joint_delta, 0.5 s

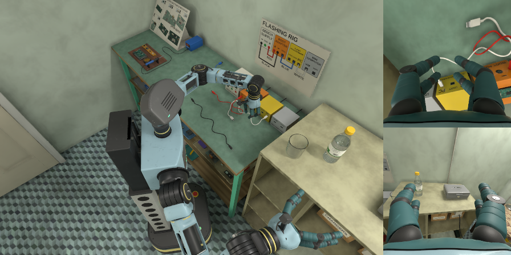R joints 20 56 44 121 -98 75 -100, 456 -411 471, 96 28 -7, 29 -94 18, 112, tips 19 -66 131, 19 66 131, -19 66 131, -19 -66 131. L joints 72 52 -67 94 79 -98 -42, 511 272 93, 1 0 -100, -17 99 0, 25, tips 19 21 131, 19 -21 131, -19 -21 131, -19 21 131. Torso joints 655. Base. Camera 153 -582 1157, 1 61 -80, 99 -12 -7

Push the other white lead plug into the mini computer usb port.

R500501499500499499501500 L447677513664542541129501t500500500i500500500m500500500r500500500 B500500500
